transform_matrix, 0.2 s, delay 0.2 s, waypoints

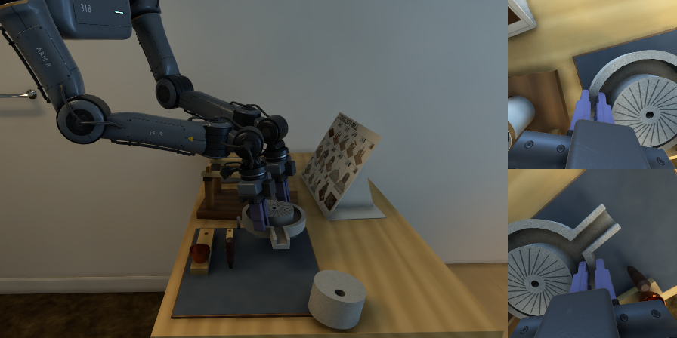R 506 -76 101, 15 -3 -99, -20 -98 0, 13. L 536 78 101, 17 -3 -99, -18 -98 0, 11. Base. Camera 693 -890 528, -23 92 -32, 97 24 -1
right matrix: 0.968 -0.198 0.151 0.506 -0.196 -0.980 -0.031 -0.076 0.154 0.001 -0.988 0.101; gripper: 0.013
left matrix: 0.968 -0.183 0.170 0.536 -0.181 -0.983 -0.027 0.078 0.172 -0.005 -0.985 0.101; gripper: 0.011
base: 0.000 0.000 0.000

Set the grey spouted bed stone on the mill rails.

right matrix: 0.982 -0.072 0.172 0.511 -0.072 -0.997 -0.008 -0.086 0.172 -0.004 -0.985 0.144; gripper: 0.000
left matrix: 0.982 -0.065 0.180 0.523 -0.064 -0.998 -0.010 0.072 0.180 -0.002 -0.984 0.144; gripper: 0.000
